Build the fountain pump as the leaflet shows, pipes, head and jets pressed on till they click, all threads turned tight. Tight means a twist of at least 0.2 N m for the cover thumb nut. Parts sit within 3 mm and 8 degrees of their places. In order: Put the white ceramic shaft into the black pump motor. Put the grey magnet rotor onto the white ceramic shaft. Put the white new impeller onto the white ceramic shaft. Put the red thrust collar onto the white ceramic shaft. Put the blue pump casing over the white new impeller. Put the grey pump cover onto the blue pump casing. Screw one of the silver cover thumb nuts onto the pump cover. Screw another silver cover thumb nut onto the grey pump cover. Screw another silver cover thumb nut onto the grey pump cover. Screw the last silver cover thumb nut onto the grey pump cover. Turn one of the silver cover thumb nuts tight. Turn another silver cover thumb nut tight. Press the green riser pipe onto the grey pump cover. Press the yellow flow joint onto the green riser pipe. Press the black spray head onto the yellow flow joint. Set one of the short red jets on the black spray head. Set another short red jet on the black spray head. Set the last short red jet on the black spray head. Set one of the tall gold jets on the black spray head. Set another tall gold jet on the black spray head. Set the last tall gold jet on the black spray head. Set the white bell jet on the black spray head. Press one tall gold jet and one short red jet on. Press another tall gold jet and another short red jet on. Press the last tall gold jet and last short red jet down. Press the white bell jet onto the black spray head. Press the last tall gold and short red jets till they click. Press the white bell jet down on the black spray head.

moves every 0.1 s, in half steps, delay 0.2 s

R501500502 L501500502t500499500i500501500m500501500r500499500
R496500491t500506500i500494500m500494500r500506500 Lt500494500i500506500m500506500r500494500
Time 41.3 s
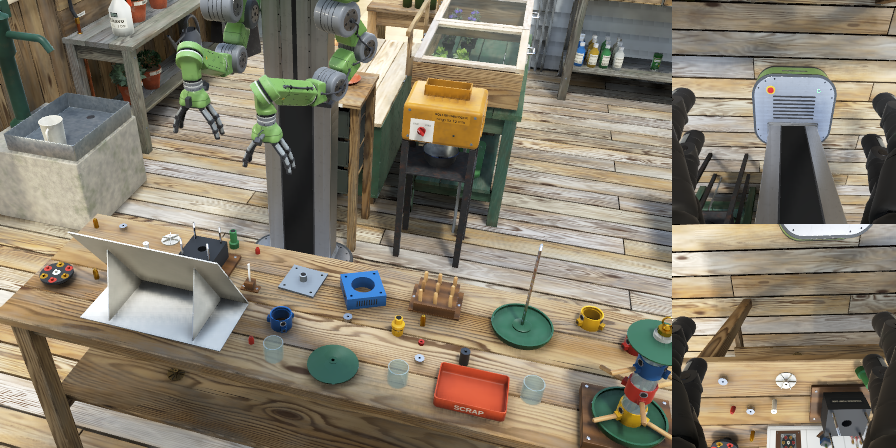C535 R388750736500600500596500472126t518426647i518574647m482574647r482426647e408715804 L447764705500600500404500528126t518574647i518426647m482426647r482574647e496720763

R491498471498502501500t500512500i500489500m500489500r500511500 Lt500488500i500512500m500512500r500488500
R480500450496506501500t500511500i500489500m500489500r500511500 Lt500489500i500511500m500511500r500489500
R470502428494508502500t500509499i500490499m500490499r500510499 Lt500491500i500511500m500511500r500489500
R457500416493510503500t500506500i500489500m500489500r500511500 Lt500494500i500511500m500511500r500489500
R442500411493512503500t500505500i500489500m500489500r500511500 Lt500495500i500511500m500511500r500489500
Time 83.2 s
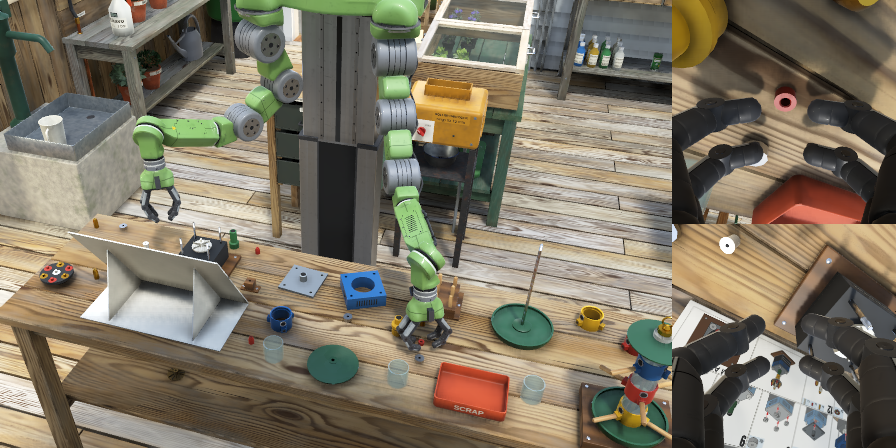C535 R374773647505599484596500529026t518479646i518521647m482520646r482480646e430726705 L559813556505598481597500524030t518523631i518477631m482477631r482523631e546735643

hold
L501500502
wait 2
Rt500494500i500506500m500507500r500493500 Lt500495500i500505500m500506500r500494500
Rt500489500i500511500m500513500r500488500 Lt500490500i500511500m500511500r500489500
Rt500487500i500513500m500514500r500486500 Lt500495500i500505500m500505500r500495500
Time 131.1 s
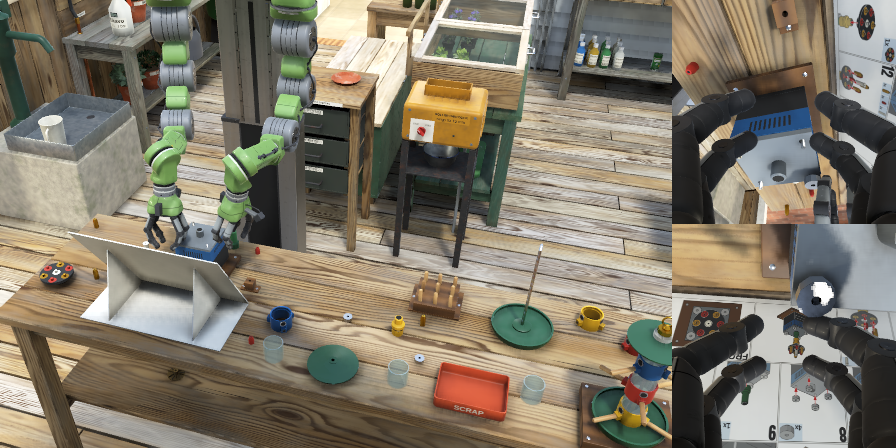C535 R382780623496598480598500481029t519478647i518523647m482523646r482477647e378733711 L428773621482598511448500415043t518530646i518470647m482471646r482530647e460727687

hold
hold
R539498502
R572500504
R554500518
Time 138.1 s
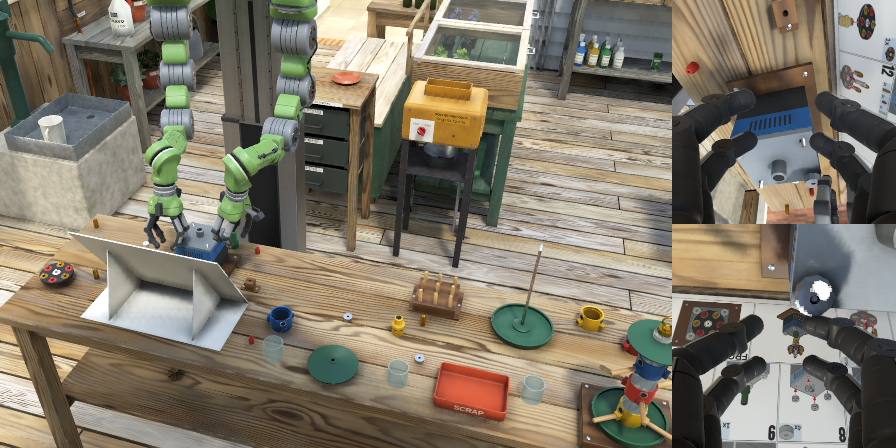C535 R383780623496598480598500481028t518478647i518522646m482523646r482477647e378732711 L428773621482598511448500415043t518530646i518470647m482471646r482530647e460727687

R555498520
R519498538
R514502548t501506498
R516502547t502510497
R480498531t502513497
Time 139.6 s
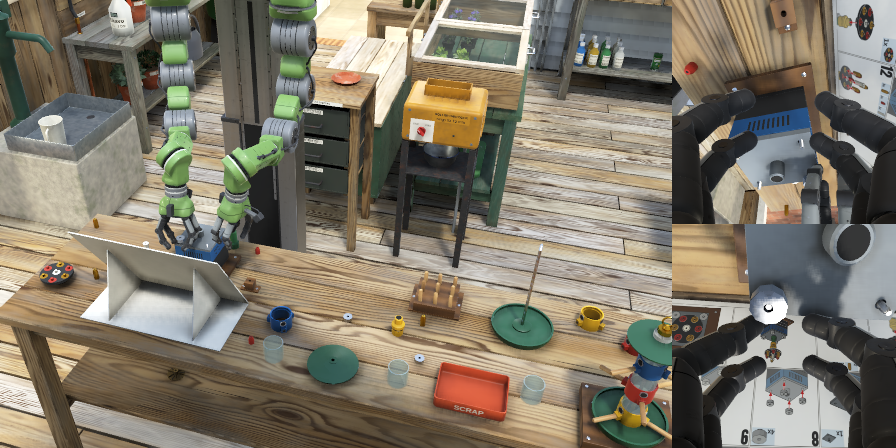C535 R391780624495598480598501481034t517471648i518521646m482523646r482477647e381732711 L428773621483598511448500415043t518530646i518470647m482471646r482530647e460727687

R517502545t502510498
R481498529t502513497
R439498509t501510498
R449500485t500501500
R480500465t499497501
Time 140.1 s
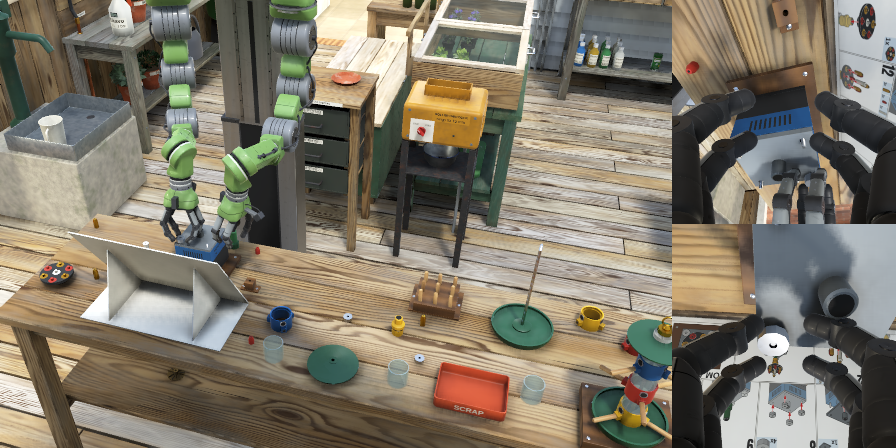C535 R387780631496598480598500481026t519481646i518523646m482523646r482477647e379735718 L428773621482598510448500415043t518530646i518470647m482471646r482530647e460727687

R484498459
R477498462i500492499
R481500479t500499500i500490498
hold
Ri500499500
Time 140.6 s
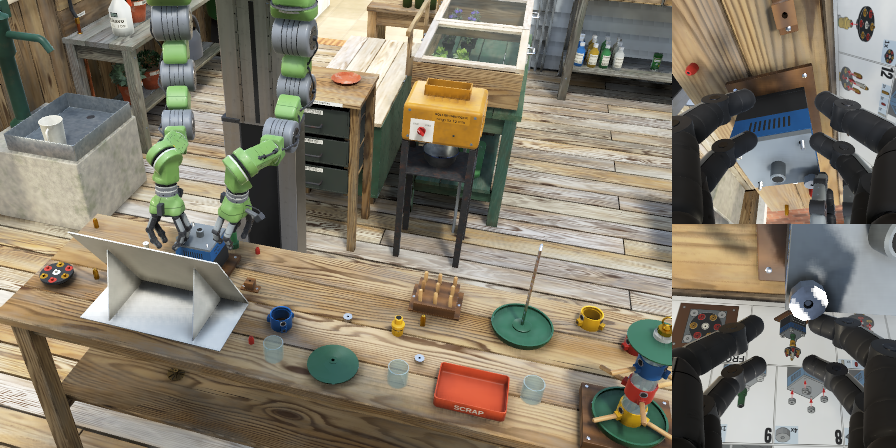C535 R382781622496598481598500481028t518478647i518522646m482523646r482477646e378732711 L428773620482598511448500415043t518530646i518470647m482471646r482530647e460727687

hold
Ri500502501
hold
R511500500t500494500i500508500m500506500r500495500
R531498497t500489500i500514500m500511500r500489500
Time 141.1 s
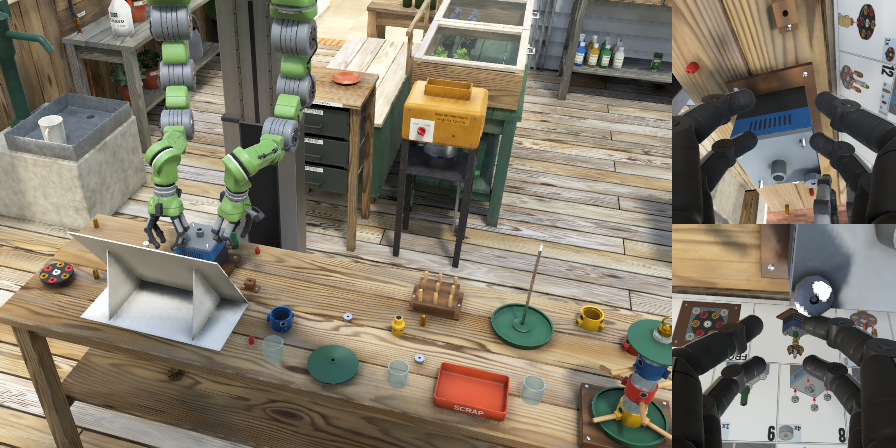C535 R382780623496598480598500481028t518477647i518522647m482523646r482477646e378732711 L428773621482598511448500415043t518530646i518470647m482471646r482530647e460727687

R533486496t500489500m500511500r500489500
R515468501500498500500i500507500
R485454512500486500500
R457452527500468500500
R434470541500452500500
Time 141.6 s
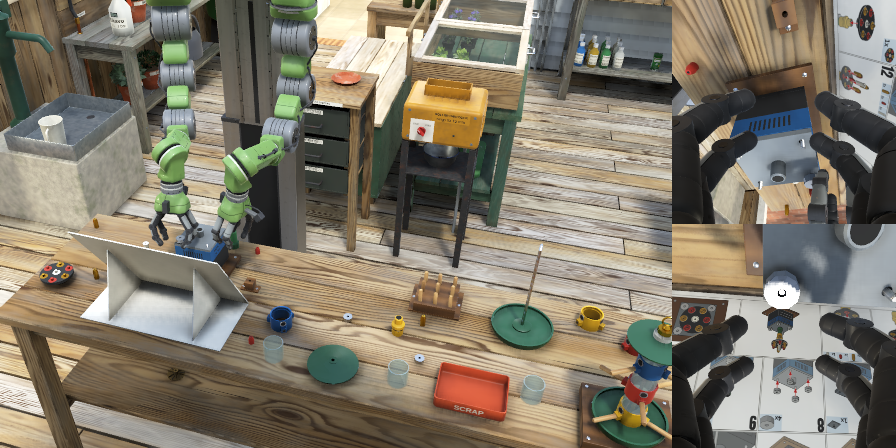C535 R386775622497598480599500485053t518465647i518535647m482534646r482466647e379731710 L428773621482598511448500415043t518530646i518470647m482471646r482530647e460727687

R420504548500442500500
R413536551502436499500
R411554552500434500500
R413560551500436500500
R415562552501436502500
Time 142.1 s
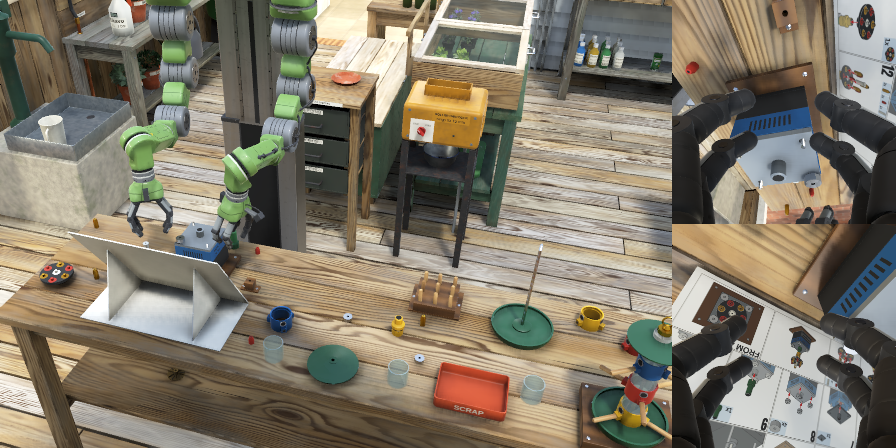C535 R363779636509598482590499544054t518465647i518535647m482535646r482465647e371734721 L428773621482598511448500415043t518530646i518470647m482471646r482530647e460727687

R417564552501436502500
R417566552501436502500
R427568543499444503500
R448570533498460501500
R469562520500474500500
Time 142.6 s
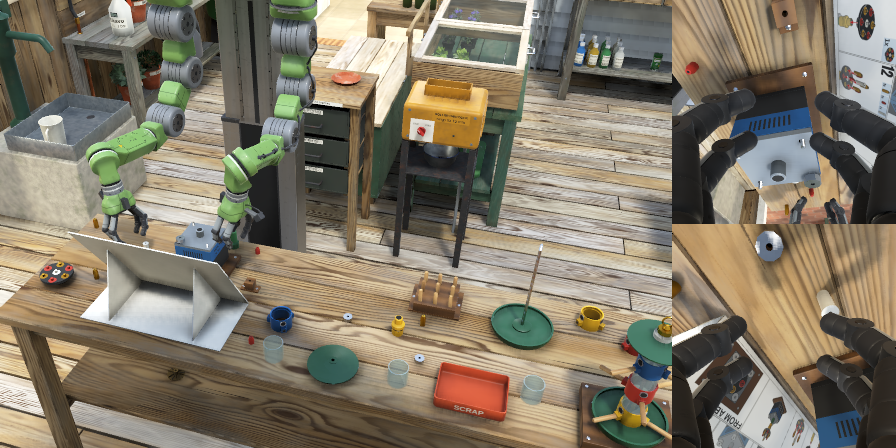C535 R342798649518598490553499585054t518465647i518535647m482535646r482465647e364736725 L428773621482598511448500415043t518530646i518470647m482471646r482530647e460727687

R485546510501486502500
R493526505
R500510504
R501500502498500501500
hold
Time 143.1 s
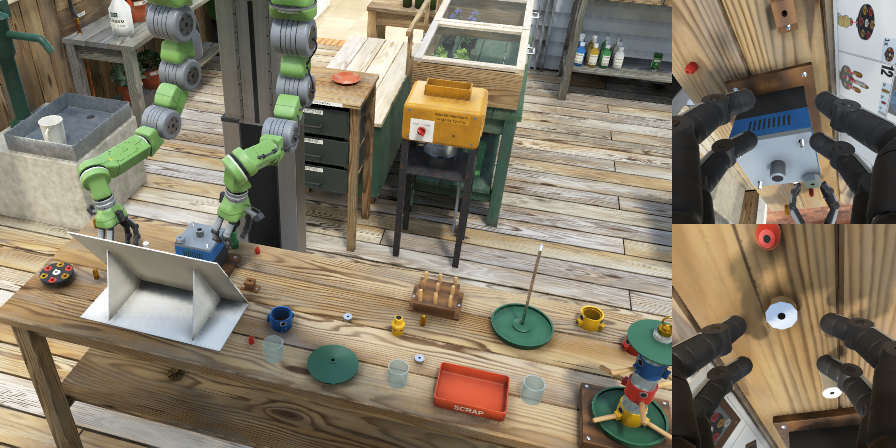C535 R338807651518598491545499589054t518465647i518535647m482535646r482465647e362737725 L428773621482598511448500415043t518530646i518470647m482471646r482530647e460727687

hold
hold
hold
R500496500
hold
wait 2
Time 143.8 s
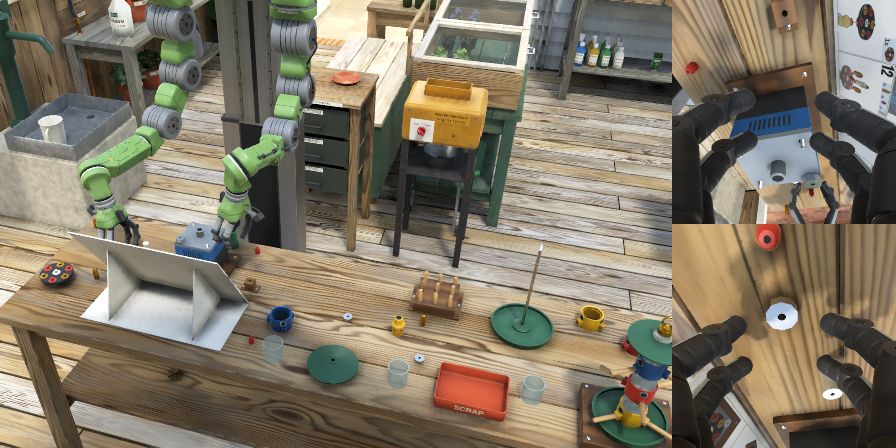C535 R338807651518598491545500589054t518465647i518535647m482535646r482465647e362737725 L428773621483598511448500415043t518530646i518470647m482471646r482530647e460727687

R501510502501498502500t500505500i500494500m500495500r500506500 L503478501500494500500
R501520502501496502500t500511500i500489500m500489500r500511500 L504454500500486500500
R503518501t500512500i500488500m500488500r500512500 L506426498500478500500
R503510503t500512500i500488500m500488500r500512500 L505406496500472500500
R501504502t500501500i500497500m500498500r500502500 L507390497500466500500
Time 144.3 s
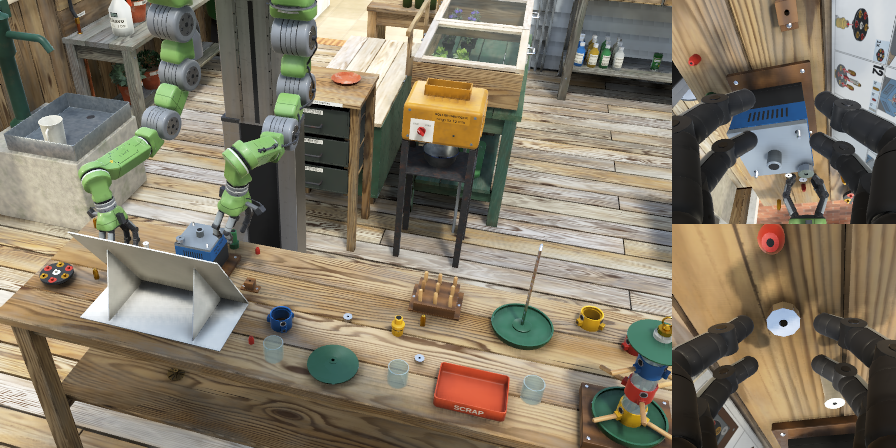C535 R338810651518598492544500590035t518475647i518526647m482526647r482474647e362738724 L428764620482598509457500410043t518530646i518470647m482471646r482530647e460724687

Rt500505499i500492498m500493498r500508498 L511384496502464499500
Rt500505500i500495500m500496500r500504500 L520386486502460499500
Rt500505500r500504500 L536398475500458500500
R501498502t500501500i500499500m500501501r500499501e499502498 L563438458500460500500e520440479
R501496502t500503498i500493497m500497498r500504498 L590476444500462500500
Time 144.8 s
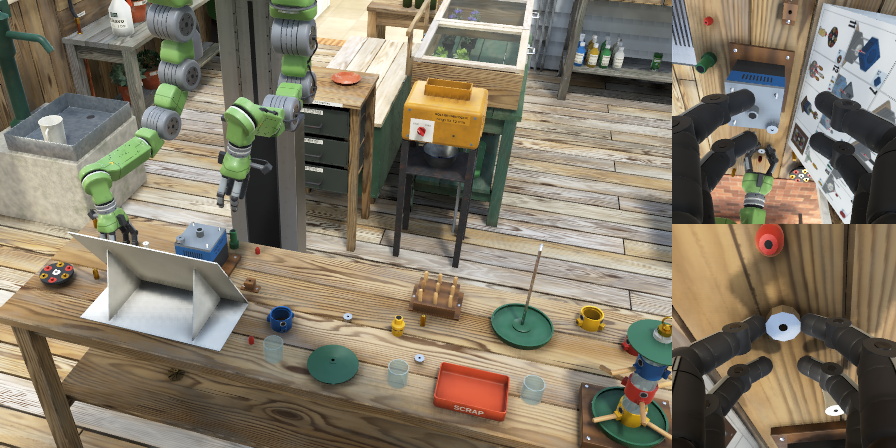C535 R338811651518598492544500590023t518481647i518520647m482518646r482483646e362738724 L435733615480598501495500400043t518530646i518470647m482471646r482530647e461704684

R503478501t500507497i500488495m500491497r500509497 L606496446500462500500
R504452499t500510497i500486495m500489496r500511496 L616500457500462500500
R504422500500502500500e500496500 L621500475500462500500e542496488
R507398502t500511496i500486495m500495498r500505498 L622498489497462499500
R509382501500502500500 L620498505497462499500
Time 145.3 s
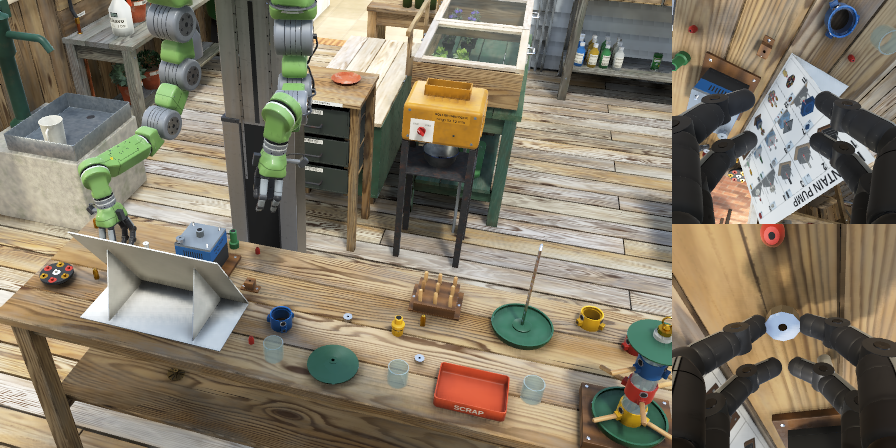C535 R339798650517598491544500590021t518481647i518518646m482508643r482493643e363737725 L465732603480598495531501405043t518530646i518470647m482471646r482530647e471700678

R510374498500504500500 L616500517499464498500
R521378492502510499500 L599514524499466498500
R540392482502518499500 L580526525499470498500
R573434467502532499500 L555528520502480499500
R603474456501544497500 L531522514502488499500e507508512
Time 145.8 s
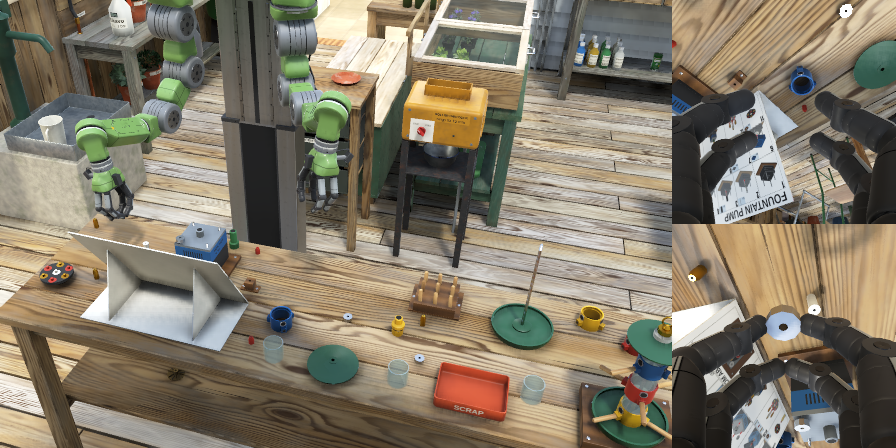C535 R344770648516598489552501586021t518482646i518518646m482507642r482493642e363730723 L490735607483598488557500418043t518530646i518470647m482471646r482530647e481704682

R616494451501550497500e516512485 L513512506499494498500e501500508
R618498450500552500500
R620496449498552501500
R620498451499552498500
R620498449499552498500 L500498504
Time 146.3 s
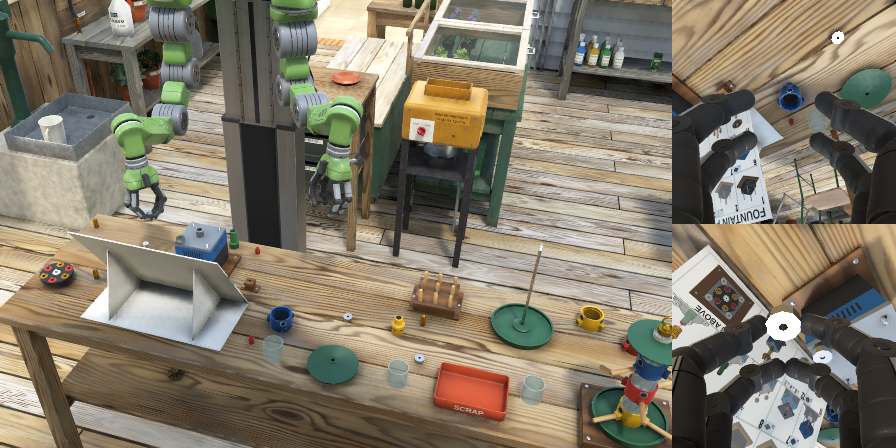C535 R378766633509598484587501550021t518482646i518518646m482507642r482493642e373732717 L495738608484598487562500421043t518530646i518470647m482471646r482530647e482705684

R616502451497550499500
R602512458497544499500 L499498503
R583522466497536499500
R555526476499526498500
R532524488499516498500
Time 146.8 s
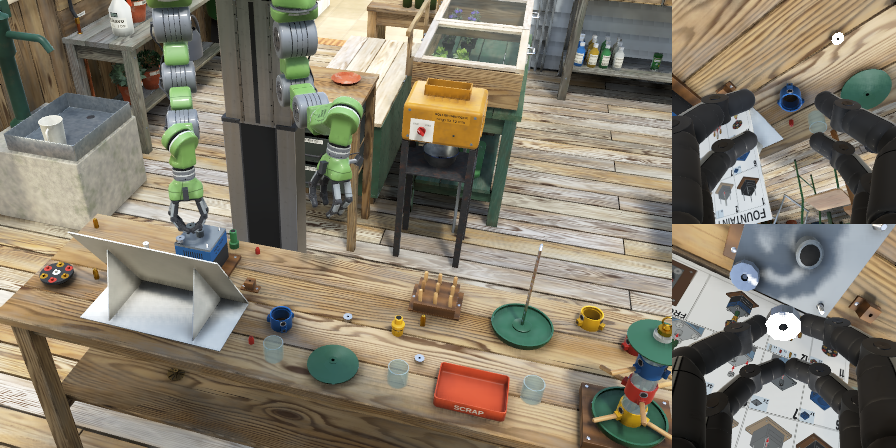C535 R403769622502598481599501514020t518482646i518518646m482507642r482493642e385730706 L495738608484598487562500421043t518530646i518470647m482471646r482530647e482705684

R512514498
Rt500508497i500488496m500500501r500500501
Rt500505498i500492498m500504502r500496502
Ri500493499m500505502r500495502
hold
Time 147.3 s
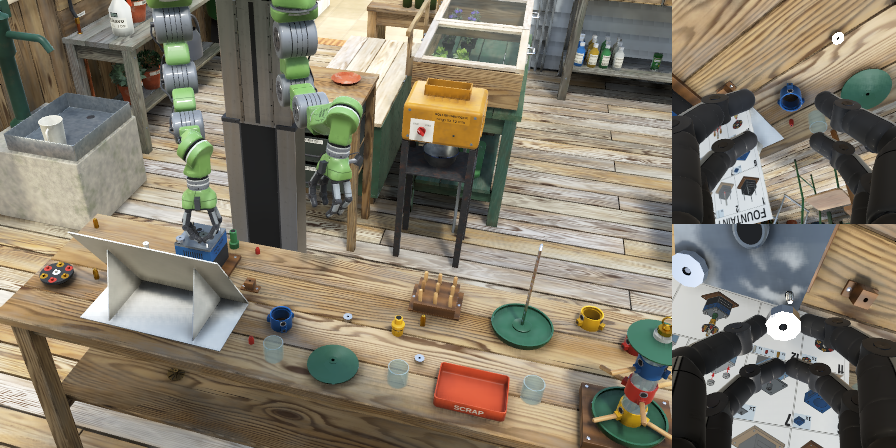C535 R408773620501598481600500507021t518481647i518519646m482509644r482492643e387730704 L495738608484598487562500421043t518530646i518470647m482471646r482530647e482705684

Rt500505499i500493498
Ri500492497
R497498503
hold
hold
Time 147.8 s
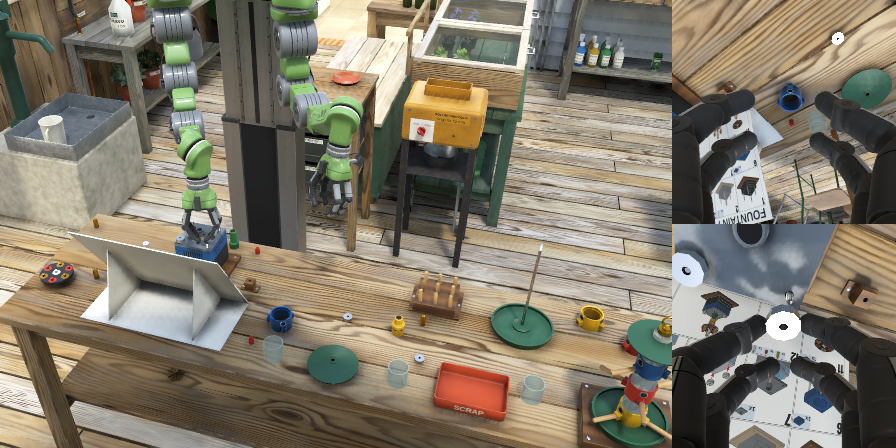C535 R408773620501598481600500507022t518481647i518519647m482512645r482489645e387730704 L495738608484598487562500421043t518530646i518470647m482471646r482530647e482705684

Re498480505
Re498480501
hold
L498498505
R501504502
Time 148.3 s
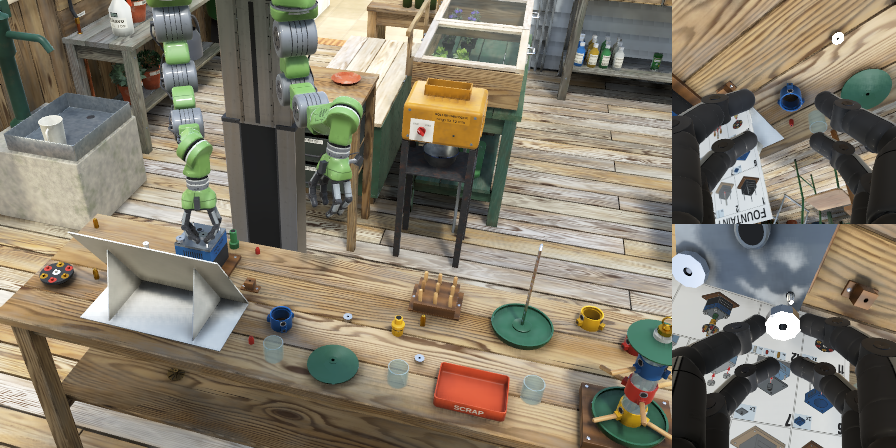C535 R408772620501598481600500507022t518481647i518519647m482512645r482489645e387728705 L495738608484598487562500421043t518530646i518470647m482471646r482530647e482705684

R503510503
R506514504502500499500
R507514506
R504510505
R501510504
